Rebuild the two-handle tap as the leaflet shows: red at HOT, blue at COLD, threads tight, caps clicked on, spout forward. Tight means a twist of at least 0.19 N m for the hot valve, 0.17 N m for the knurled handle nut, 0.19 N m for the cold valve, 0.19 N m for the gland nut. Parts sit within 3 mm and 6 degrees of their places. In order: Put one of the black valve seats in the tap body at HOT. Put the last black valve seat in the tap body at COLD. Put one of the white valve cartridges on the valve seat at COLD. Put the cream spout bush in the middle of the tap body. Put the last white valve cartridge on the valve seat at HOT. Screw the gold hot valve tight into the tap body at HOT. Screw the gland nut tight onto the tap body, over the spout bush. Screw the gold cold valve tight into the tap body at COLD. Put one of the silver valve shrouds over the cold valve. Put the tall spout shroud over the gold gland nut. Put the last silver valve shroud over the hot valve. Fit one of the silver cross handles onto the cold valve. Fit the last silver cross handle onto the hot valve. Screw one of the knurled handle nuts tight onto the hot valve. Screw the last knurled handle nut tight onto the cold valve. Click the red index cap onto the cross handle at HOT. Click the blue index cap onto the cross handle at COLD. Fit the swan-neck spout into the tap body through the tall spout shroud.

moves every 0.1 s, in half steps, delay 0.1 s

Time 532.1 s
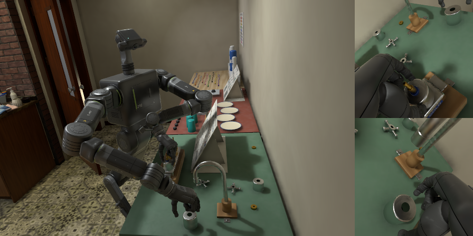C521 R489668433501600500598499519046t515505624i515588625m506544574r490540566l479539559e399587446 L469659511490598484416500554027t514482624i515425625m507455563r490457556l478458551e523604568

L499498502
hold
Lt502482497
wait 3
Lt501489498i501511498
Lt500498500i500502500
Lt500501500i500499500
Lt500501500i500499500
Lt500502500i500498500
L499498504t500502500i500498500
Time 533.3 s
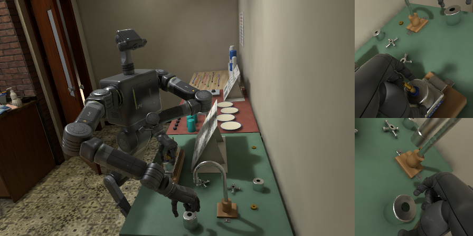C521 R489668433501600500598499519046t515505624i515588625m506544574r490540566l479539559e399587446 L469659511489598484416500554031t514485624i515423625m507455563r490457556l478458551e523604568

Lt500507500i500493500m500501503r500501502l500501502
Lt501505500i500494500m500501507r500501504l500501503
Li500496500m500502507r500503505l501502506
Lm500500506r500501506l500501504
Lm500500504l500500503
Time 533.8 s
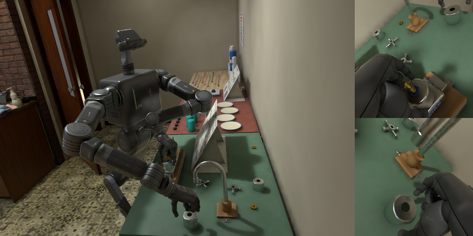C521 R489668433501600500598499519046t515505624i515588625m506544574r490540566l479539559e399587446 L469659511489598484416500554038t514490624i515416625m507457569r490459560l478459554e523604568

Lm500499503r500499503l500500502
Lr500500502
Lm500500501r500500502
Ll500500501
R502502504 Lr500500501
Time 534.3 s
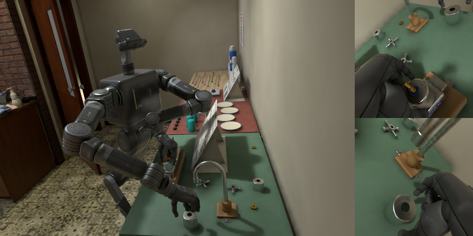C521 R489668433501600500598499519046t515505624i515588625m506544574r490540566l479539559e399587446 L469659511489598484416500554039t515490624i515416625m507456574r490459565l478460558e523604568

R509516508500498500500
R514526511 Ll501501501
R510530510499498502500
R502522504
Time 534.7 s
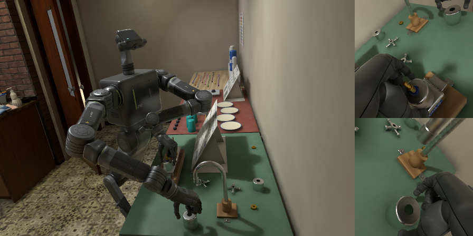C521 R491673434500600500598500520046t515505624i515588625m506544574r490540566l479539559e402590446 L469659511489598484416500554039t515490624i515416625m507457574r490460566l479461559e523604568

hold
R499500502
Rt500503500i500498500
Rt500506500i500495500
Rt500506500i500495500
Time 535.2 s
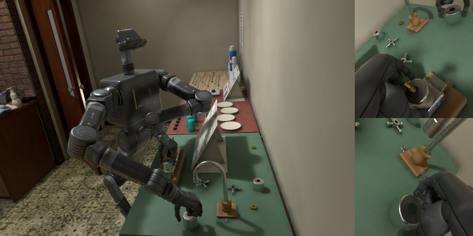C521 R491674434500600499598500521044t515506624i515587625m506544574r490540566l479539559e402591447 L469659511490598484416500554039t515490624i515416625m507457574r490460566l479461560e523604568

Rt500505500i500495500
Rt500505500i500495500
Ri500495500
Rt500499500i500495500
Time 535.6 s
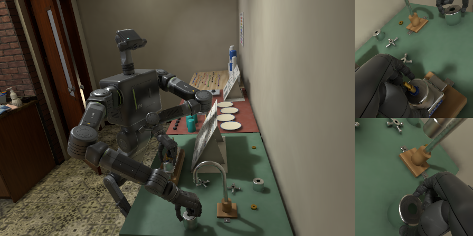C521 R491674434500600499598500521035t515512624i515581625m506544574r490540566l479539559e402591447 L469659511489598484416500554039t515490624i515416625m507457574r490460566l479461560e523604568

Rt501505500i501494500
Rt501513499i501488499m501500497r500501498l500500498
Rt502522497i502482497r500500497
Rm500500497l501500497
Rt501522497i502479496m500500497r500500497l501501497
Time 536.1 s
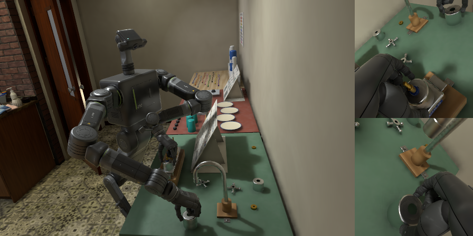C521 R491674434500600499598500521033t515514624i515578625m507544572r490540564l479539558e402591447 L469659511489598484416500554039t515490624i515416625m507457574r490460566l479461560e523604568

Rm500500497r500500497
Rm500500497r500500497l500500498
Rm500500497r500500497l500500498
hold
